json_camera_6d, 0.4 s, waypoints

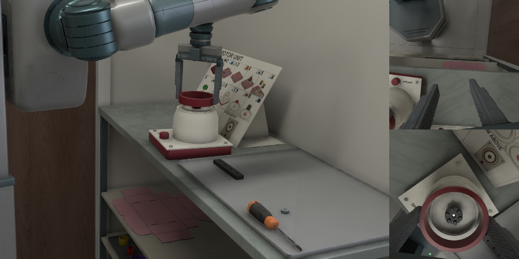R 8 -101 1704, -6 96 29, 92 16 -35, 114. L -256 -278 1798, -4 96 28, -60 -25 76, 56. Base. Camera 554, 5 -96 -28
{"right": {"position": [0.008, -0.101, 1.704], "rotation": [0.378, -0.246, 0.893, 0.924, 0.157, -0.348], "gripper": 0.114}, "left": {"position": [-0.256, -0.278, 1.798], "rotation": [-0.801, 0.135, -0.583, -0.597, -0.250, 0.763], "gripper": 0.056}, "base": [0.000, 0.000, 0.000]}

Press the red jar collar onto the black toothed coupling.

{"right": {"position": [0.008, -0.097, 1.705], "rotation": [0.378, -0.245, 0.893, 0.924, 0.157, -0.348], "gripper": 0.104}, "left": {"position": [-0.256, -0.278, 1.798], "rotation": [-0.801, 0.135, -0.583, -0.597, -0.251, 0.762], "gripper": 0.056}, "base": [0.000, 0.000, 0.000]}
